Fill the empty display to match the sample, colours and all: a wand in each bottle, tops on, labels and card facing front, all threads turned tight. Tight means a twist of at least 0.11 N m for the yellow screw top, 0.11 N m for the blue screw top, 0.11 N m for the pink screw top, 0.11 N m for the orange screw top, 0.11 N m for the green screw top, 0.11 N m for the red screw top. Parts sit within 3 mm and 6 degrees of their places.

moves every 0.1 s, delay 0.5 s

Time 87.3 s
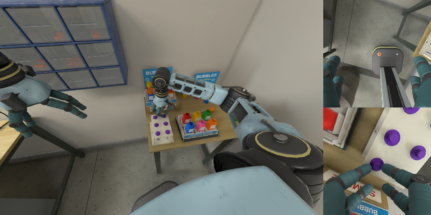C549 R500619345500600499421500438013t518485631i519514631m481515630r481485630e573576323 L423565297500600500589500545112t519566631i519434631m481434631r481566631e386526232

Rr500504500
Rm500496500r500505500
Rm500496500r500505500
Rt500501500i500499500m500499500r500501500
Rt500504499i500494498m500495498r500505498
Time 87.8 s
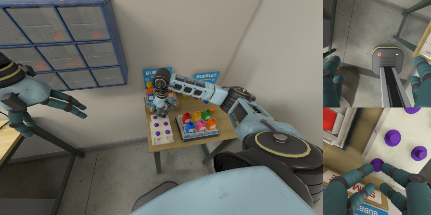C549 R501619345500600500421500438011t518486631i519514631m481511631r481490631e573576323 L423565297500600500589500545112t519566631i519434631m481434631r481566631e386526232

Rt500508497i500488496m500490495r500510495
Rt500509497i500486495m500487494r500512494
R500494499m500488494
R500485499
R500473499
